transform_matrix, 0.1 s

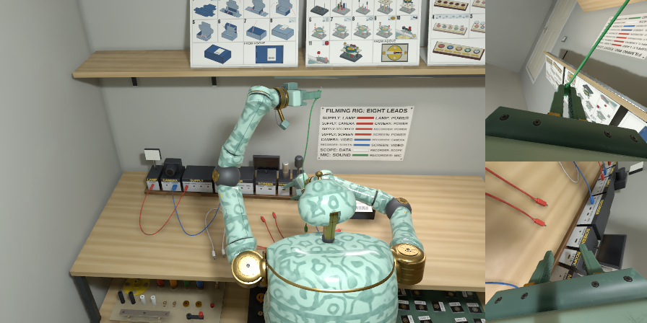R 655 58 129, 50 60 -62, 37 50 78, 50. L 482 5 670, 44 -88 -16, 83 47 -30, 10. Base. Camera -747 218 1262, 82 2 -57, 0 -100 -4
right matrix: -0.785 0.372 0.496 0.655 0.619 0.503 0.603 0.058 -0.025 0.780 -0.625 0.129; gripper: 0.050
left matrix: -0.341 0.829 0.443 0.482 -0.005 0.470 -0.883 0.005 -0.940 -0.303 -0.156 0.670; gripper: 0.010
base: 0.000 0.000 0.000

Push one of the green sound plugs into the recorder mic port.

left gripper: 0.000
